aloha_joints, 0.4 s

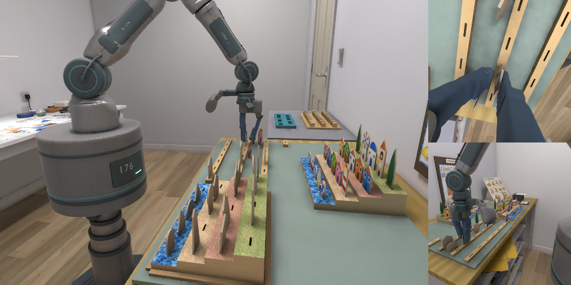R joints -35 39 106 0 35 -70, 470 310 50, 0 0 -100, -96 -27 0, 14. Torso joints 170. Base. Camera 822 -616 335, -45 85 -29, 89 46 -3
[-0.613, 0.687, 1.845, 0.004, 0.607, -1.230, 0.16, 0.170, 0.000, 0.000, 0.000]

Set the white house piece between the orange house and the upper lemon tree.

[-0.611, 0.693, 1.842, 0.005, 0.600, -1.232, 0.16, 0.170, 0.000, 0.000, 0.000]
